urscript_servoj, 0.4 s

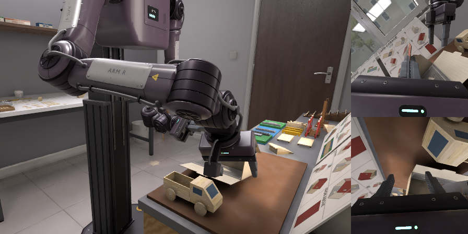R joints 11 31 -6 80 -78 -23 168, 475 -213 93, 18 56 -81, -98 1 -21, 70. L joints -3 13 -83 76 68 22 -20, 347 -64 144, 91 -38 15, -17 -69 -71, 1. Torso joints 803. Base. Camera 533 -703 338, -40 88 -24, 91 42 3
servoj([0.1834, 0.5423, -0.0985, 1.3967, -1.3630, -0.4062, 2.9306]) # right
rq_move(93) # right
servoj([-0.0446, 0.2332, -1.4557, 1.3274, 1.1882, 0.3767, -0.3554]) # left
rq_move(253) # left
set_torso([0.803])
set_base([0.000, 0.000, 0.0000])

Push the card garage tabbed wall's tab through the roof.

servoj([0.1947, 0.5325, -0.1345, 1.3830, -1.3294, -0.4409, 2.8856]) # right
servoj([-0.0692, 0.2749, -1.4077, 1.3701, 1.1824, 0.4105, -0.1920]) # left
rq_move(254) # left
